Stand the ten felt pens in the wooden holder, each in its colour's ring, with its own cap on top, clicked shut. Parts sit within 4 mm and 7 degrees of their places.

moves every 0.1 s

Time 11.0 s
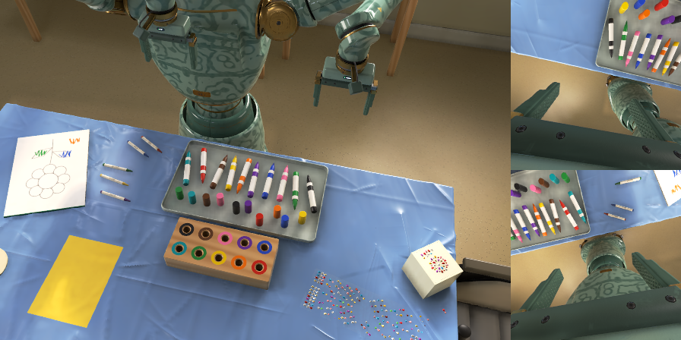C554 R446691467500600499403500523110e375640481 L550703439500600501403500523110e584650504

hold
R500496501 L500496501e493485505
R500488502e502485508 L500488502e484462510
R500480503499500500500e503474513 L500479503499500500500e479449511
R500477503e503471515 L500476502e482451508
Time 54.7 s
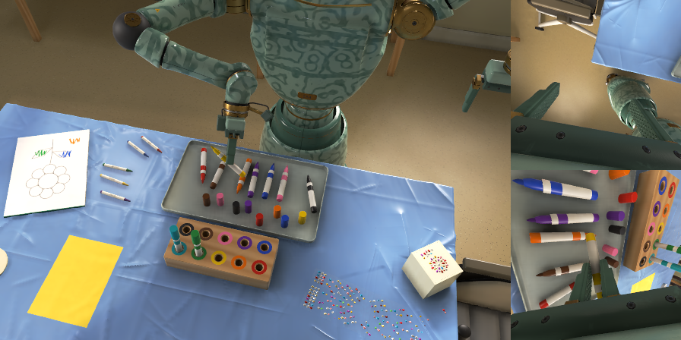C554 R482744428487582444516446417014e423676478 L634693425500600501403500523110e658625493

R498493468502486513500
R498491458501492512500e517488482
R497491455501492514500e524488478
R497491454501492516500
R498491455501492516500
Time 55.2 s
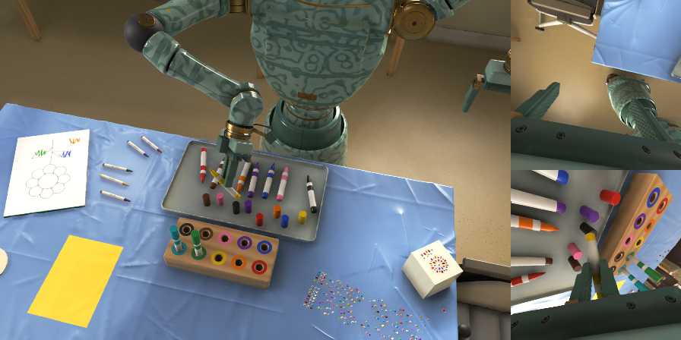C554 R480739405475579444541456420014e432670469 L634693425500600501403500523110e658625493

R498491455501491516500
R497491454501491516500
R497492454501491516500
R498492454501492517500
R498493454501491517500
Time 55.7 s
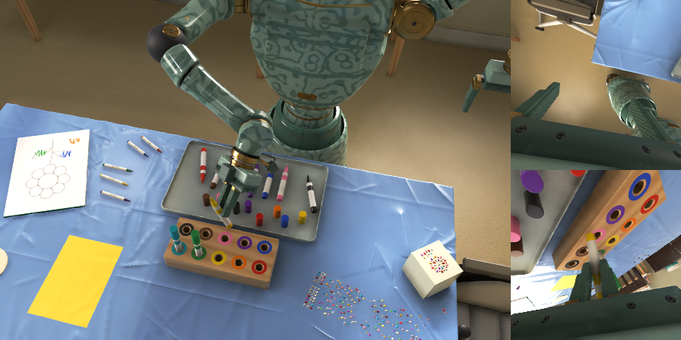C554 R479735381461572442563474427014e447670459 L634693425500600501403500523110e658625493

R498494455501491516500
R497496460501491516500
R498498467501491516500
R499501476500492515500
R499503485500494512500
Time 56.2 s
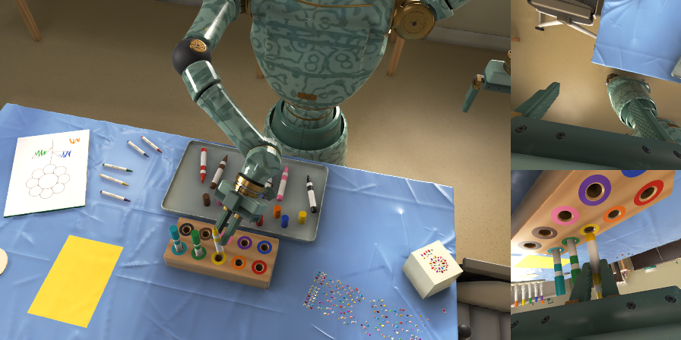C554 R478735364452561437577496437014e462675452 L634693425500600501403500523110e658625493

R499503493500496507500
hold
hold
hold
hold
R500503501
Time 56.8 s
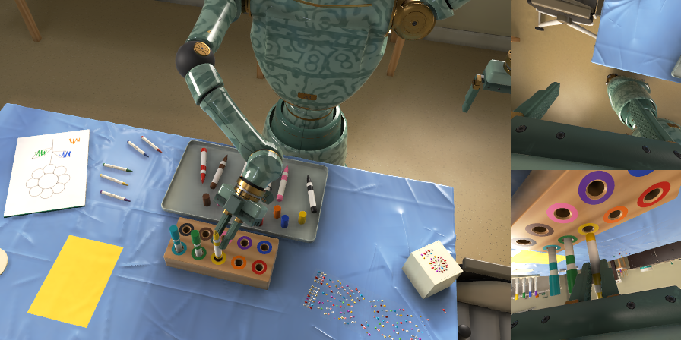C554 R478735363451560436579499439014e463677452 L634693425500600501403500523110e658625493

R499506501500500501500e502501500
R499509501e504502499
R500510501
R501514501
R500517500
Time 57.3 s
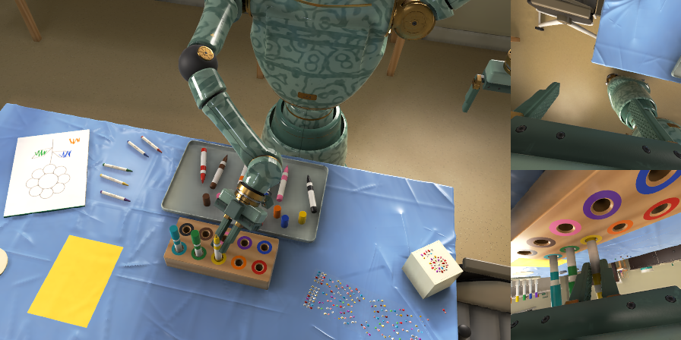C554 R478741363451559436579500439014e465679451 L634693425500600501403500523110e658625493

R500516500
R500512501500499500516
R500506501
hold
hold
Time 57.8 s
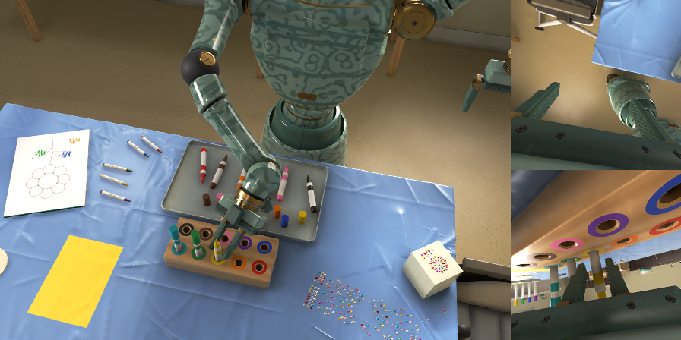C554 R478746363451559436579500439030e466683451 L634693425500600501403500523110e658625493

hold
hold
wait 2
R500498501
hold
hold
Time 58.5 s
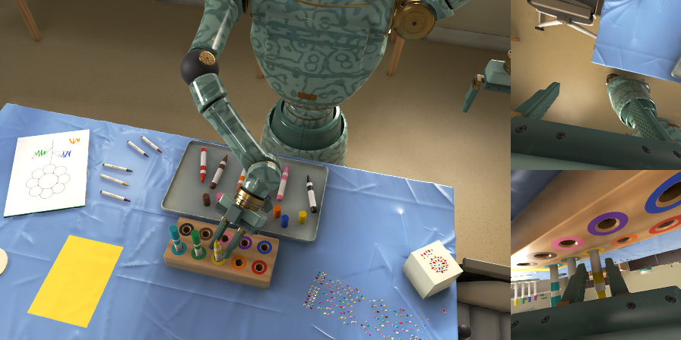C554 R478745363451559436579500439030e466682451 L634693425500600501403500523110e658625493

hold
R506492509498505496500
R514483518496509492500
R520474527495512490500
R522472529493516487500
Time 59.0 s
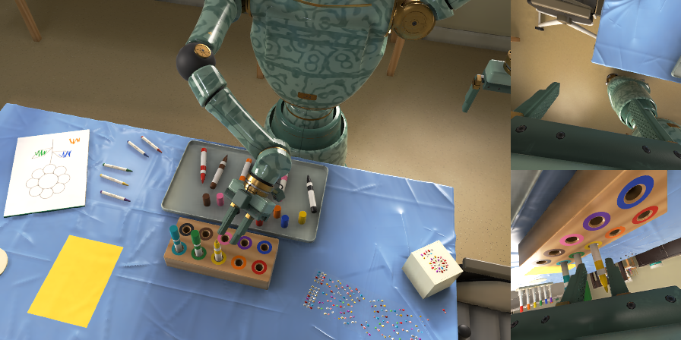C554 R484738371450561439570488430030e464678452 L634693425500600501403500523110e658625493

R515480520486524479500e501485500
R506492508477532471500
R500499502472536467500
R500500501471536466500
R500499501471536466500
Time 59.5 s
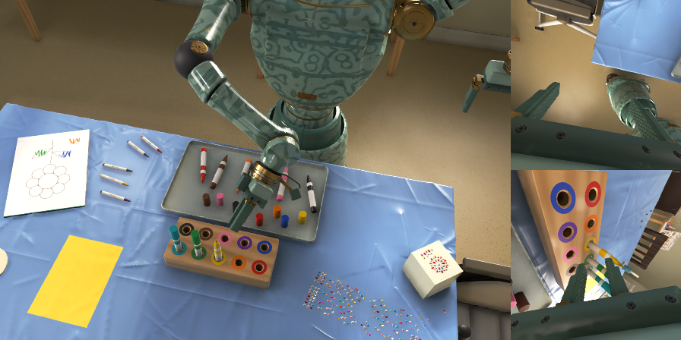C554 R486735374449562441503432426030e463676452 L634693425500600501403500523110e658625493

R501499501471536466500
R500500500471536466500e498506500
R500500500471536466500
R500499500471536466500
R502500502473534467500
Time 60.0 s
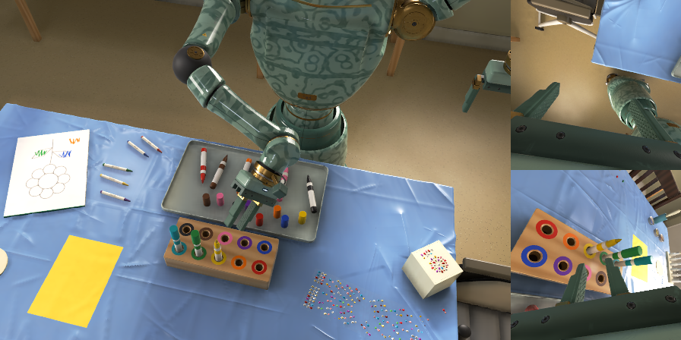C554 R487735374449562441428432490030e461680452 L634693425500600501403500523110e657625493

R514504508484524474500
R529509514495513480500
R540511518500507484500
R543513520501505485500e514504497
R545514521501504484500e515504497
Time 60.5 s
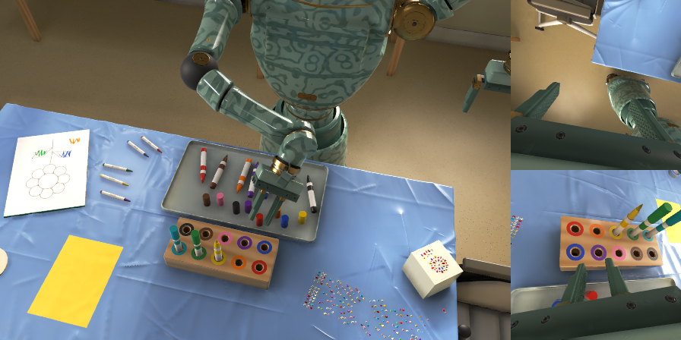C554 R504740382460573445409460512030e465684451 L634693425500600501403500523110e657625493

R545514521501505484500
R544514521502505484500
R543515521502504484500
R537513517501504484500
R530512514501505485500
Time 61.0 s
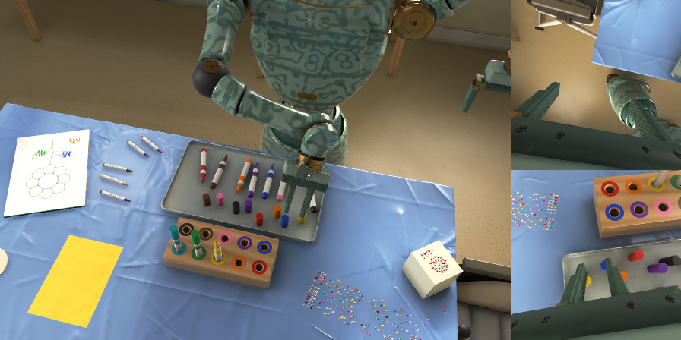C554 R525748392479583449403487520030e472689451 L634693425500600501403500523110e658625493

R520509510501504487500
R514507507501503489500
R506504503500502493500
R502501501500501497500
hold
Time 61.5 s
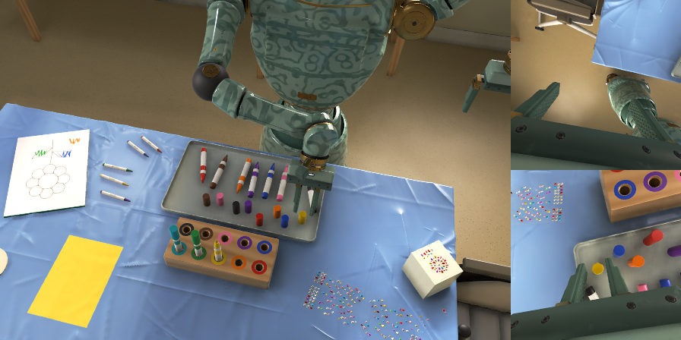C554 R530750394488586451403500524030e472693451 L634693425500600501403500523110e658625493

hold
R499509500
R499518500
R500521500
R500516500
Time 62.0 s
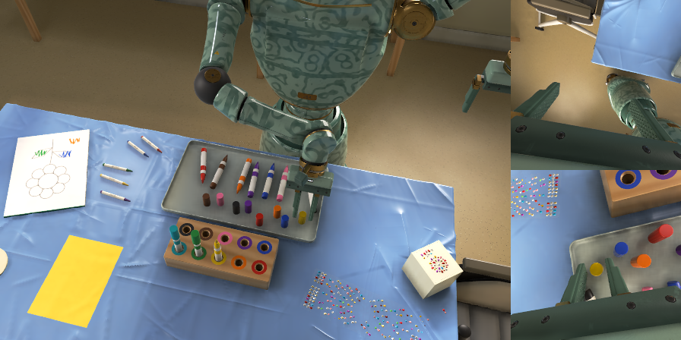C554 R530757394488586451403500524030e472696452 L634693425500600501403500523110e658625493

R500509501
hold
hold
R500499500500500500470
hold
